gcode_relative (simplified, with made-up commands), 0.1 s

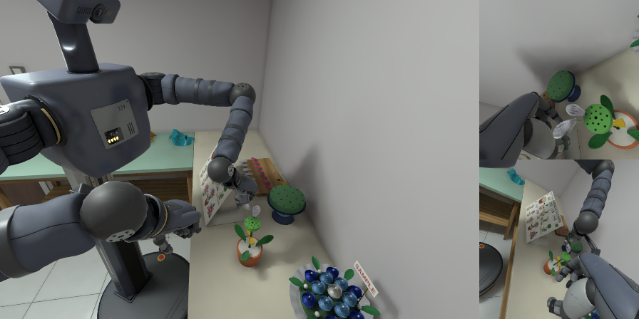R 440 -181 404, 0 1 -100, 0 100 1, 17, tips 15 24 124, 16 69 125, 6 43 74, -10 40 66, -21 39 60. L 485 130 266, -14 12 -98, -55 -83 -3, 11, tips 15 -28 124, 15 -65 125, 6 -43 70, -10 -40 63, -21 -40 56. Base. Camera 664 -408 802, -30 79 -53, 92 38 5

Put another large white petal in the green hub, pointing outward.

T1 G91 G1 X0.0 Y0.0 Z0.0 A0.0 B0.0 C0.0 S17.2
T2 G91 G1 X0.0 Y0.0 Z0.0 A0.0 B0.0 C0.0 S0.0
